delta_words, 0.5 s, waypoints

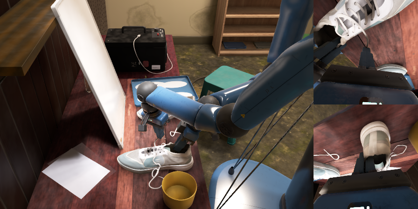R 89 767 758, -42 91 4, -13 -1 -99, 8. L 22 750 808, 22 97 9, -79 12 61, 0. Base. Camera 825, 1 60 80, 100 -1 0

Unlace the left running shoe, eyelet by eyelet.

R right 1 down 4 away 1 tipaway 0 close 8 L left 7 up 88 near 58 tipaway 8 cw 30 tipleft 9 open 1 B500500500
